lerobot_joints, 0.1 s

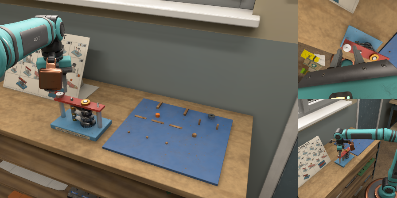R joints -7 -6 105 0 81 166, 589 63 148, 0 0 -100, 35 -93 0, 34. Base. Camera -205 -327 619, 85 6 -52, 9 -100 3
{"j1.pos": -6.8, "j2.pos": -6.1, "j3.pos": 105.2, "j4.pos": 0.0, "j5.pos": 81.0, "j6.pos": 166.0, "grip.pos": 30, "forward.pos": 0.0, "left.pos": 0.0, "turn_left.pos": 0.0}

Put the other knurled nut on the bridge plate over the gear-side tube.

{"j1.pos": -4.6, "j2.pos": -6.1, "j3.pos": 102.0, "j4.pos": 0.0, "j5.pos": 84.3, "j6.pos": 161.3, "grip.pos": 30, "forward.pos": 0.1, "left.pos": 0.0, "turn_left.pos": 0.0}
